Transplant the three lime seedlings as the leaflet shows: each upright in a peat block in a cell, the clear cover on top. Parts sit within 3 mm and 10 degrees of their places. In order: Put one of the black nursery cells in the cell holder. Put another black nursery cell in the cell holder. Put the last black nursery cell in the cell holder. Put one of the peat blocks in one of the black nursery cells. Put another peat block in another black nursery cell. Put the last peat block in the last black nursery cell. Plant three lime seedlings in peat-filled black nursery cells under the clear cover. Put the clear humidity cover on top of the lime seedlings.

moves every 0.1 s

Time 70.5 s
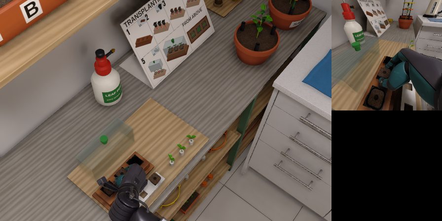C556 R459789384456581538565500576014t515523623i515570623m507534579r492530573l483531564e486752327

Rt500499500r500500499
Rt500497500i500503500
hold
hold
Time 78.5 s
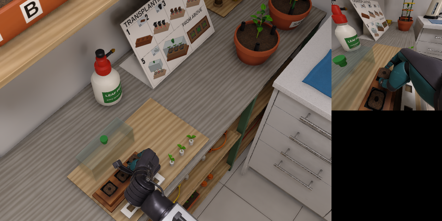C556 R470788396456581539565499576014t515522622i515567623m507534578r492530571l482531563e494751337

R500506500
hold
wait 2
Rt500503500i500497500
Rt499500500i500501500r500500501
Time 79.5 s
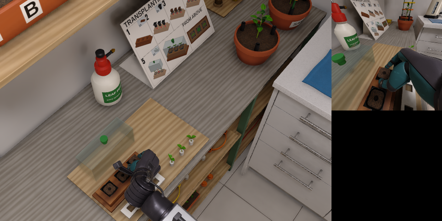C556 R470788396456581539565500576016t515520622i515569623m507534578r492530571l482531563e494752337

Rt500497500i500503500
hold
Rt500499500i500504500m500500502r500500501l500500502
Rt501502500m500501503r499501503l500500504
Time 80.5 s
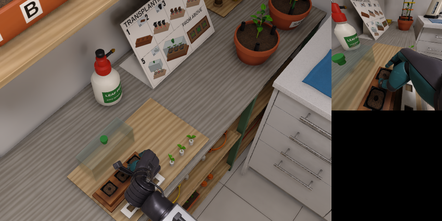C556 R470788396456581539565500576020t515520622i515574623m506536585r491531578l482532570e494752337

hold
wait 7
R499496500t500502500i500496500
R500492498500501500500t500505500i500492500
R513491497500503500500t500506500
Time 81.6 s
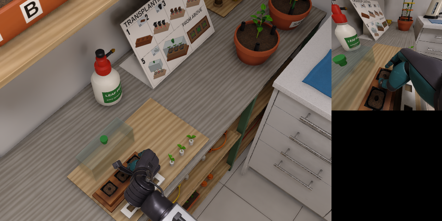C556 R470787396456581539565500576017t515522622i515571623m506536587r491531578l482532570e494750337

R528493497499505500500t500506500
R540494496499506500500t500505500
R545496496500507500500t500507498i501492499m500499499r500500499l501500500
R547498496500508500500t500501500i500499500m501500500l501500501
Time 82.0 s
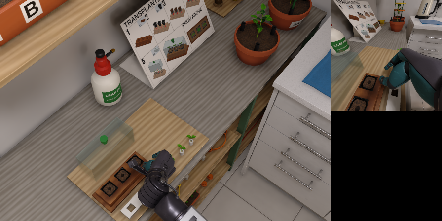C556 R485784394459581542571500570007t516529622i516565623m506536587r491531578l482532570e505748334

R547500496500508500500t499500500
R542504496500507499500l500500501
R535509497500506499500
R521512499500504499500m499500500
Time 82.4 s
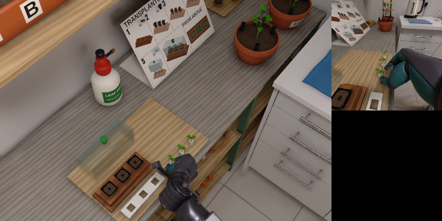C556 R503785392463581546578500563007t515529622i516565623m507536587r491531578l482532570e518750331

R510512500
R503507501500501500500
hold
hold
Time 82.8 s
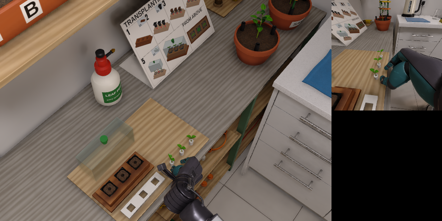C556 R506788392464581547579500561007t515529622i516565623m506536587r491531578l482532570e520752331

hold
Rt507500500i504500500m500494490r500495491l502497494
hold
Ri504500500m500494490r500496491
Ri502500500m500497494
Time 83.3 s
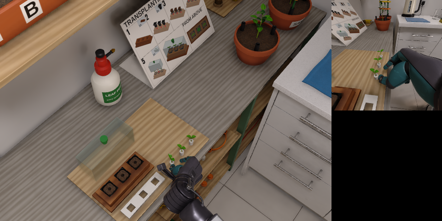C556 R506788392464581547579500561004t521528622i519565623m506531578r492527571l482529564e520752331

Rr500499497l501500500
Ri501500500
hold
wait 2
R496507506
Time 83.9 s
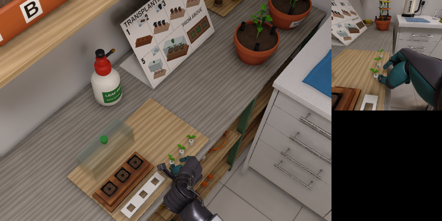C556 R506788392464581547579500561004t521529622i521565623m506529574r492526570l482529563e520752331

R492513511
R491516513
R492515512
R493513509
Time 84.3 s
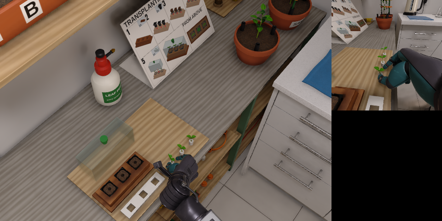C556 R502794397464581547579500561003t522529622i521565623m506529574r492526570l482529563e516757335

R494509506
R497505503
R499502501
hold
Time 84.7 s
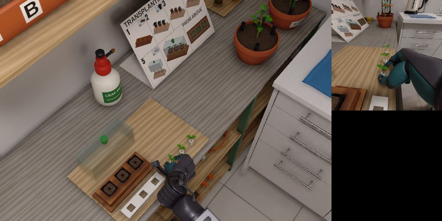C556 R501797398464581547579500561003t522529622i521565623m506529574r492526570l482529563e515759337

hold
Rt500509500i500492499
hold
Ri500492499
Ri500497499
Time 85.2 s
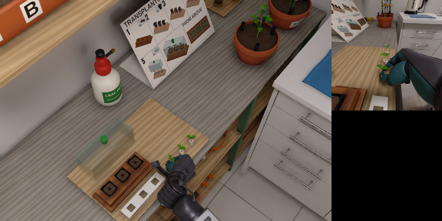C556 R501797398464581547579500561000t522537622i521557622m506529574r492526570l482529563e515759337

hold
hold
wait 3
Rt500502500i500499500
hold
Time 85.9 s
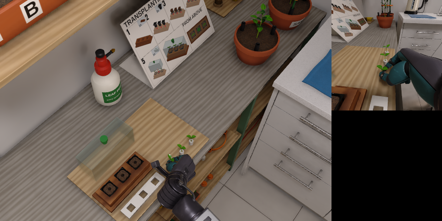C556 R501797398464581547579500561000t522538622i521556621m506529574r492526570l482529563e515759337

hold
hold
hold
hold
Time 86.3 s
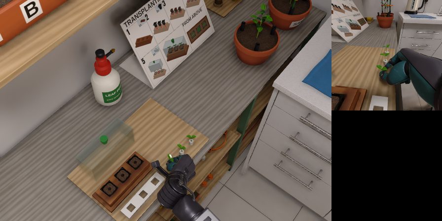C556 R501797398464581547579500561000t522539622i521556621m506529574r492526570l482529563e515759337

hold
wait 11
R500496501
R500491501
R500488500
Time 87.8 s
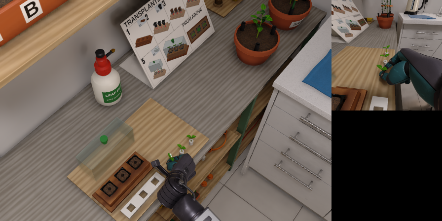C556 R501795398464581547579500561000t522539622i521556621m506529574r492526570l482529563e515758337

R499488500
R499490500
R499493501
R500496501
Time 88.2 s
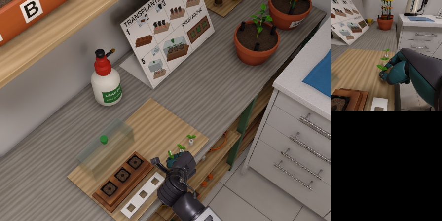C556 R501791398464581547579500561000t522539622i521556621m506529574r492526570l482529563e515754337

hold
hold
hold
R496496499500496500500
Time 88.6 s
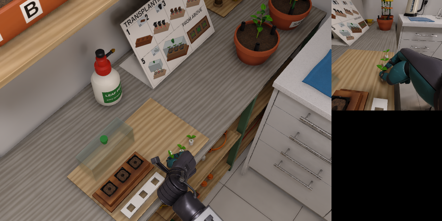C556 R501790398464581547579500562000t522539622i521556621m506529574r492526570l482529563e515754337

R493493497500492500500
R490492495500487500500
R487493494500483500500
R485494493500481500500
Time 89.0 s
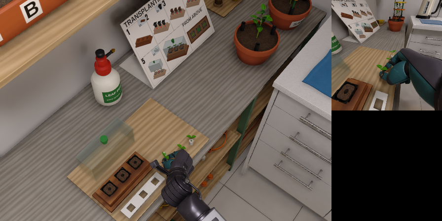C556 R496787396455581538565500576000t522539622i521556621m506529574r492526570l482529563e518751335

R485495493500481500500
R485496494500481500500
R485496494500481500500
R485496494499480501500
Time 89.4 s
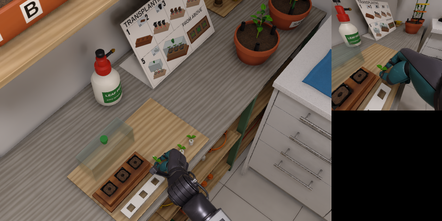C556 R489785392447581525542500591000t522539622i521556621m506529574r492526570l482529563e522750334

R485496494499480501500
R485496494500481500500
R485496494500481500500
R484496494500481501500
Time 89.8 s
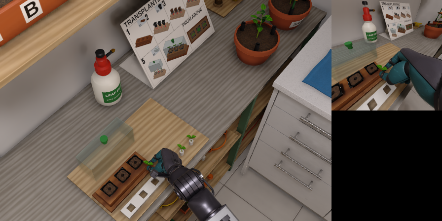C556 R483784389442581509515500599000t522539622i521556621m506529574r492526570l482529563e525748336

R484496494500481501500
R484496494500481500500
R484496494500481500500
R483496494499480500500
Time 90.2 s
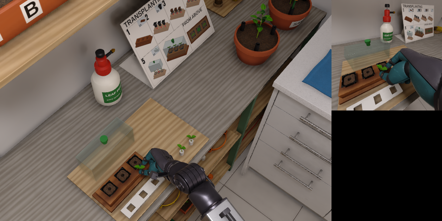C556 R476782385442581493488500599000t522539622i521556621m506529574r492526570l482529563e525747341

R483495494499480501500
R483495494500480501500
R483495494500481501500
R482496494499481500500
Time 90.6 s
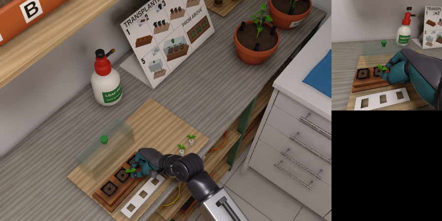C556 R469780382446581477461499592000t522539622i521556621m506529574r492526570l482529563e524745348

R482496494499481500500
R482496494499481500500
R482496494499481500500
R482497494500480500500
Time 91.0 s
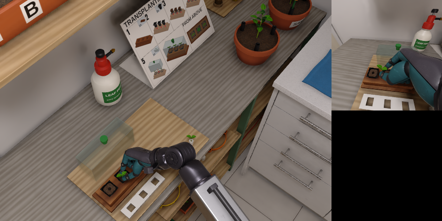C556 R461778379455581463437500578000t522539622i521556621m506529574r492526570l482529563e518743356

R482497493500480501500
R482498493499481501500
R482499493499481500500
R482502494499482500500
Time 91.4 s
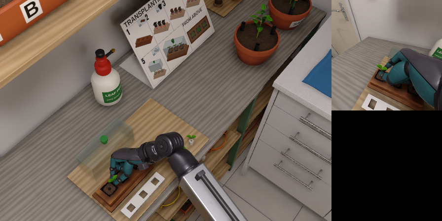C556 R454777375466581452418500557000t522539622i521556621m506529574r492526570l482529563e511742364

R484506494499485500500
R489509496500490500500
R495509498500495500500
R498507500500498500500
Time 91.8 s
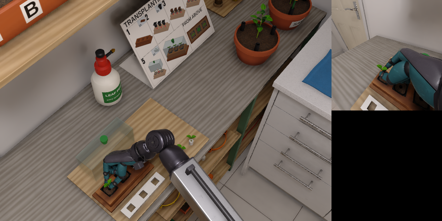C556 R451781373473581448411500546000t522539622i521556621m506529574r492526570l482529563e505744369

R499504500500499500500
hold
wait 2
R500501501
hold
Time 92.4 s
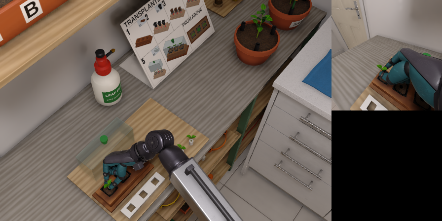C556 R450782373473581448411500546000t522539622i521556621m506529574r492526570l482529563e504745369

hold
hold
R500500502500499500500
R499501503500498500500
R499502503
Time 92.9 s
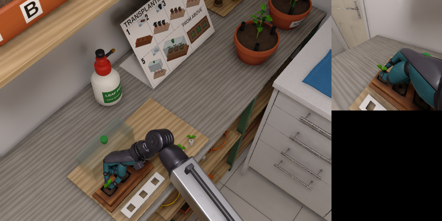C556 R450782374474581448410500544000t522539622i521556621m506529574r492526570l482529563e504746370

R500503502
R500505501
R500507500
R500510500
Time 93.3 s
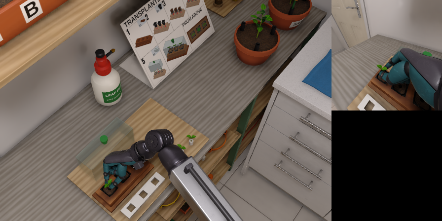C556 R450783374474581447410500544000t522539622i521556621m506529574r492526570l482529563e504747371

R500511500
R499510500
R499508500
hold
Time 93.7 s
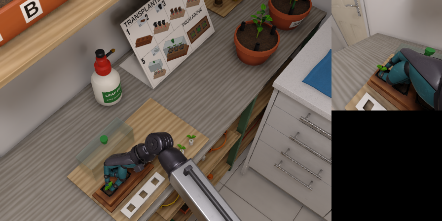C556 R450788374474581447410500544000t522539622i521556621m506529574r492526570l482529563e504751371

hold
hold
Rt500490500i500508501
hold
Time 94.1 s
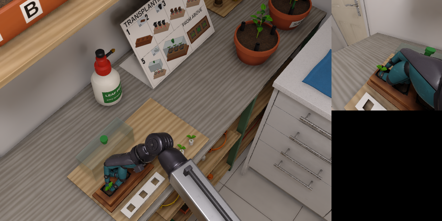C556 R450788374474581447410500544000t522538622i521557622m506529574r492526570l482529563e504751371

Ri500508501
hold
hold
hold
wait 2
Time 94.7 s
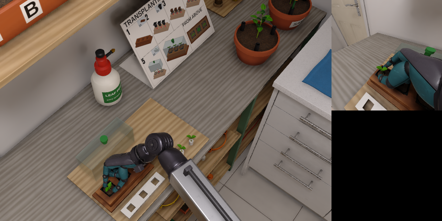C556 R450788374474581448410500544003t522529622i521565623m506529574r492526570l482529563e504751371

hold
R499502500500502500500
R499503500500503500500
R499503500500503500500
hold
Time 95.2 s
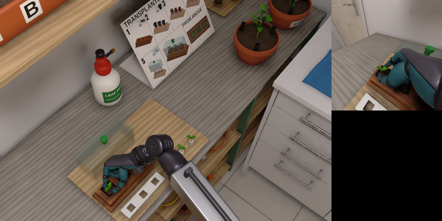C556 R450789374472581448412500547003t522529622i521565623m506529574r492526570l482529563e504752369

hold
hold
Rt500509500i500492498
hold
hold
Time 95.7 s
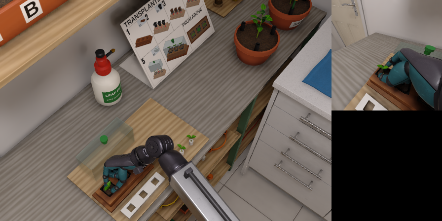C556 R450789374472581448412500547000t522534623i521558621m506529574r492526570l482529563e504752369

Rt500507499i500497499
Rt500510498i500496499
Rt499514496i499493498
Rt499516495i500493498
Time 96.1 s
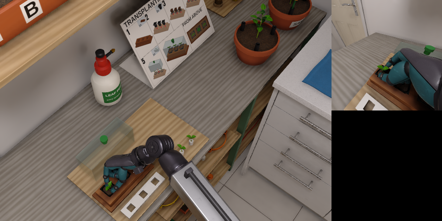C556 R450789374472581448412500547000t522535624i521556621m506529574r492526570l482529563e504752369

Rt499519493i500493498
Rt499520491i500493498
Rt500520490
Rt501513491i499498499
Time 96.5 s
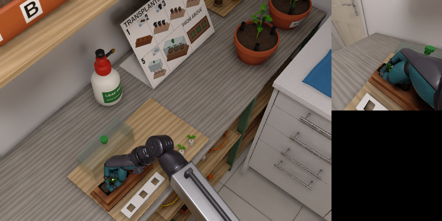C556 R450789374472581448412500547000t522543621i521554621m506529574r492526570l482529563e504752369

Rt503509493i500501500
Rt503505496i500502501
Rt502500500i500500501
Rt502494503i500500501
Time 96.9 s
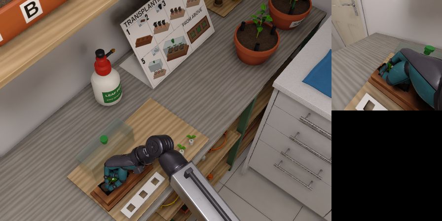C556 R450789374472581448412500547000t524543619i521556621m506529574r492526570l482529563e504752369

Rt501489506i500499500
Rt498491505i500501500
Rt496497502
Rt496500500i500503501
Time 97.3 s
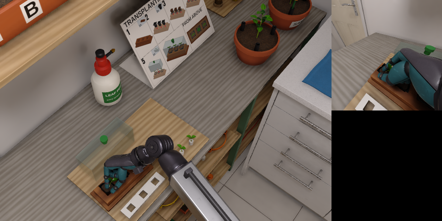C556 R450789374472581448412500547000t523534624i521556621m506529574r492526570l482529563e504752369

Rt499495498i500508501
Ri500508501
Rt500493498
Rt500497499
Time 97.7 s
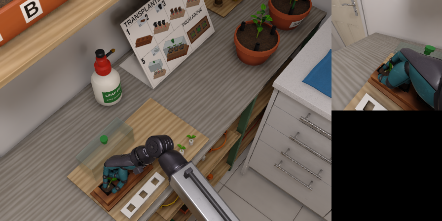C556 R450789374472581448412500547003t522528622i521564623m506529574r492526570l482529563e504752369

Rt500499500
Rt500501501
hold
Rt500501500
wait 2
R500497502
R500494504
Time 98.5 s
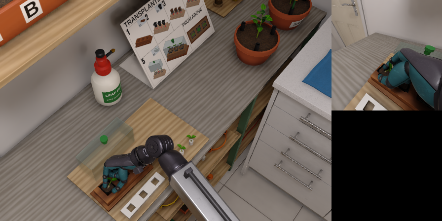C556 R450789374472581448412500547003t522529622i521565623m506529574r492526570l482529563e504752369

R499492506
R498491506
R498489505
R498486504
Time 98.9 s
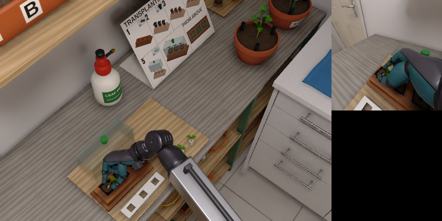C556 R449785377472581448412500547003t522529622i521565623m506529574r492526570l482529563e503748372

R499484505
R500483506
R502486506
R502491505
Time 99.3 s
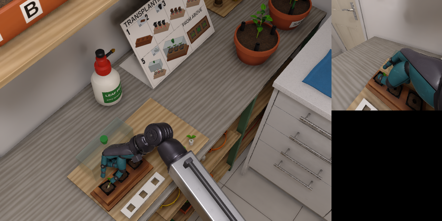C556 R450778379472581449412500547003t522529622i521565623m506529574r492526570l482529563e503742374

R501495503
R500497502
R500498501
hold
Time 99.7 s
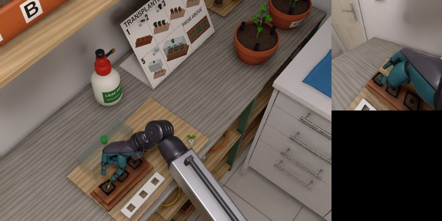C556 R450777380472581448412500547003t522529622i521565623m506529574r492526570l482529563e504741375

hold
hold
hold
R501498499500504500500
R502496498499508500500
